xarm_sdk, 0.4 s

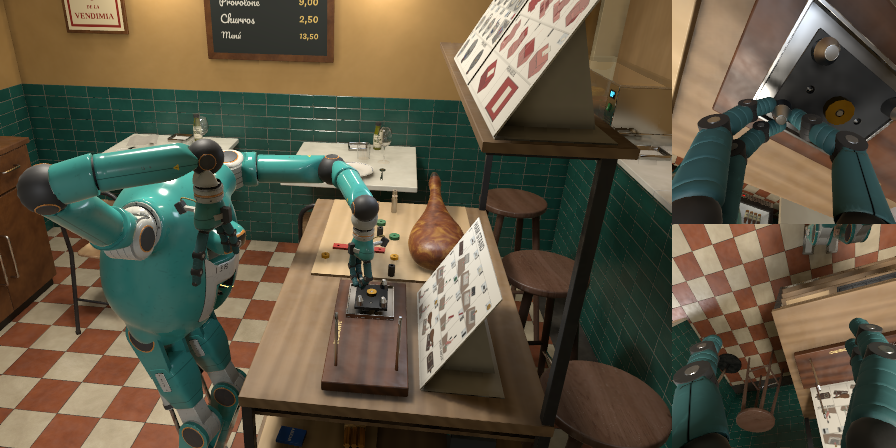R 301 -321 1194, 0 0 -100, 0 100 0, 126, tips 0 -75 146, 12 74 147, -12 74 147. L 515 94 951, -3 1 -100, 67 -74 -3, 6, tips 0 13 145, 12 -16 146, -12 -4 146. Base. Camera 861 -1221 1767, -28 86 -42, 95 31 1
right.set_servo_cartesian([300.6, -320.6, 1193.6, -179.8, 0.0, -179.9])
right.set_gripper_position(850)
right.move_thumb(0.0, -74.9, 145.6)
right.move_index(11.5, 73.6, 146.7)
right.move_middle(-11.5, 73.6, 146.7)
left.set_servo_cartesian([514.7, 93.5, 951.1, -178.5, 0.7, 42.4])
left.set_gripper_position(42)
left.move_thumb(0.0, 13.3, 144.5)
left.move_index(11.5, -15.6, 146.3)
left.move_middle(-11.5, -4.5, 145.9)
base.move(0.0, 0.0, 0.0)

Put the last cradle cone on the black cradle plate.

right.set_servo_cartesian([300.7, -320.8, 1193.9, -179.8, 0.0, -179.9])
left.set_servo_cartesian([514.5, 93.9, 949.0, -178.3, 0.8, 42.4])
left.set_gripper_position(140)
left.move_thumb(0.0, 22.7, 145.1)
left.move_index(11.5, -23.8, 146.4)
left.move_middle(-11.5, -17.3, 145.7)
